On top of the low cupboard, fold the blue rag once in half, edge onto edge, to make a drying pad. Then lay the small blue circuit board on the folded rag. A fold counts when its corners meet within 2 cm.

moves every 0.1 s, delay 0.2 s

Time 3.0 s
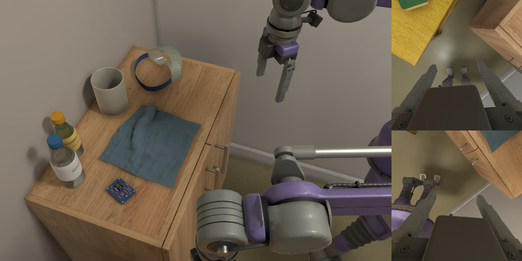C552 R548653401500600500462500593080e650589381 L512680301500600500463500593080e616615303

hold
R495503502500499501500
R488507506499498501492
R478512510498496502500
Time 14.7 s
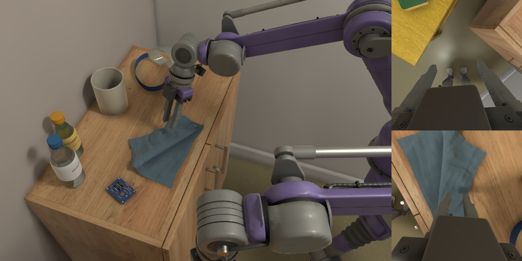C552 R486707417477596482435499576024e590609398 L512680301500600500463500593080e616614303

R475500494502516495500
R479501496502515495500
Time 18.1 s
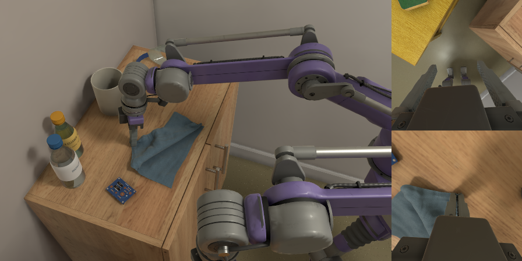C552 R458720408486599494473502596002e568637397 L512680301500600500463500593080e616615303

R500494499501497500500
R502485498503495501500
R505474496504492502500
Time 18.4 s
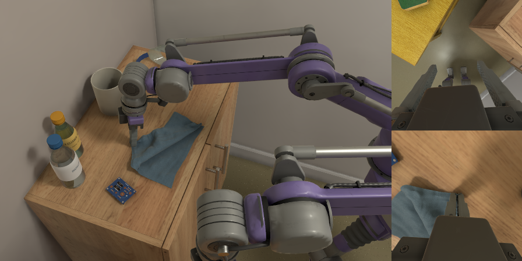C552 R458720408486599494473503596002e568636397 L512680301500600500463500593080e616615303

R507466493505488502500
R510461490505486502500
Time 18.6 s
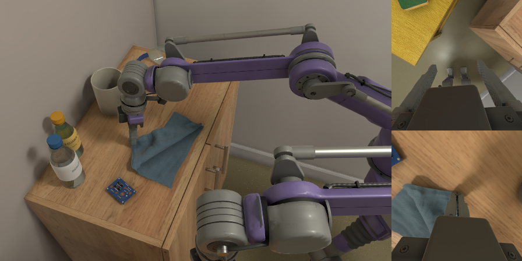C552 R459717407486599495470501595002e569634396 L512680301500600500463500593080e616615303

R512462487505485502500
R514469486505485503500
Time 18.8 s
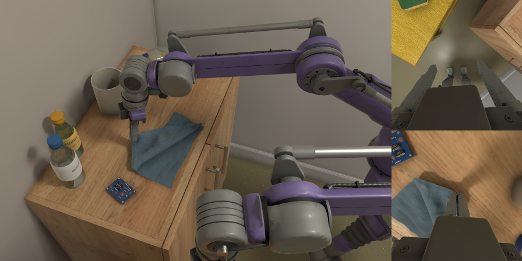C552 R460711407485599497464498593002e571629395 L512680301500600500463500593080e616615303

R515477485504484504500
R516484483504484504500
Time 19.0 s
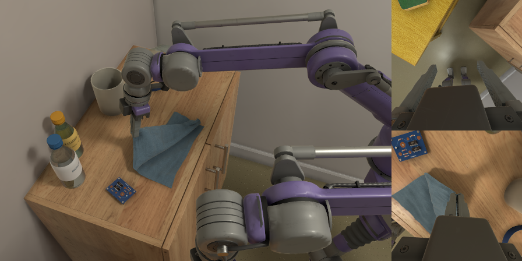C552 R463701403484599499451492587002e575623393 L512680301500600500463500593080e616615303

R517489482504484503500
R519496481504484503500
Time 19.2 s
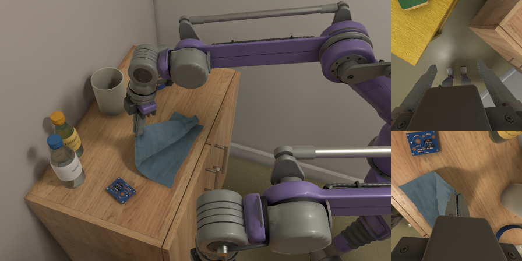C552 R466695400481598500441488580002e581617391 L512680301500600500463500593080e616615303

R521503478504485503500
R522509477503486503500
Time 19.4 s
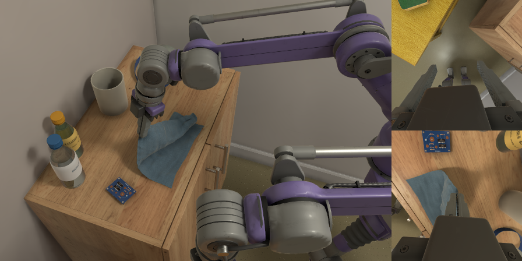C552 R470693396478598501432484572002e586612389 L512680301500600500463500593080e616615303

R522514477502487503500
R520519478502488504500
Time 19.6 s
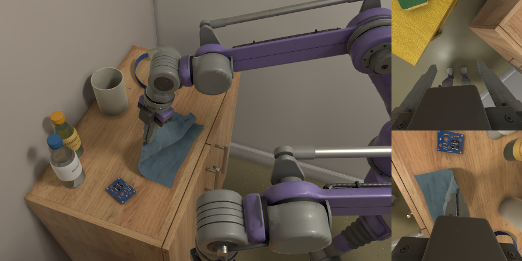C552 R474693391475597501425480563002e591607387 L512680301500600500463500593080e616615303

R518525478502489503500
R514530480502491502500
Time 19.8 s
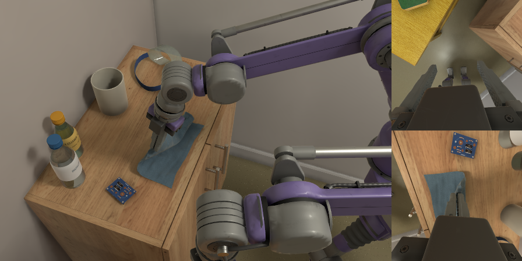C552 R479696386473596500420477555002e595604385 L512680301500600500463500593080e616615303

R510532483501493502500
R506528487500494502500
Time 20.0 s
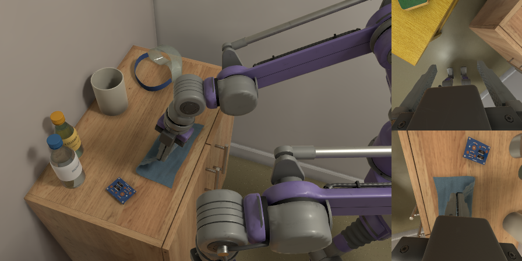C552 R483702381470595500416473547002e597603384 L512680301500600500463500593080e616615303

R504520491500496501500
R502510496500498500500
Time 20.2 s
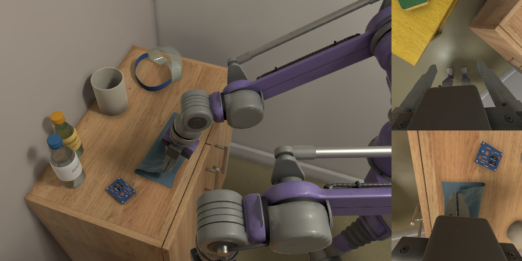C552 R486709377468595499414472542002e597603383 L512680301500600500463500593080e616615303

R501503499
hold
